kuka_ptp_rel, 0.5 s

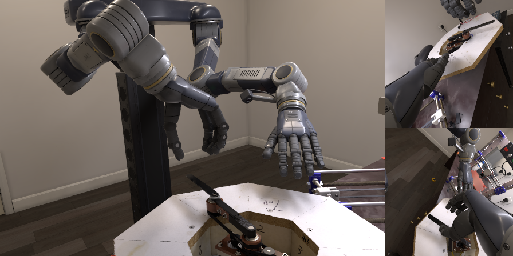R joints 29 79 -55 35 92 -93 -83, 630 -239 185, 4 0 -100, 7 100 0, 41, tips 15 19 124, 21 75 125, 4 75 125, -12 76 122, -27 78 109. L joints -36 62 60 49 -8 -63 -61, 677 -43 96, 15 -16 -98, -67 71 -22, 28, tips 55 -104 74, 26 -140 101, 4 -153 102, -18 -145 97, -40 -121 87. Torso joints 534. Camera 1065 -521 355, -81 53 -25, 56 83 -6

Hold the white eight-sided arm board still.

R: PTP_REL {A1 -1.17, A2 0.06, A3 -0.11, A4 -2.19, A5 -0.14, A6 -0.35, A7 -2.72}
L: PTP_REL {A1 0.92, A2 -0.14, A3 -0.16, A4 -1.70, A5 0.70, A6 0.39, A7 -1.57}
L: GRIP(27.6)
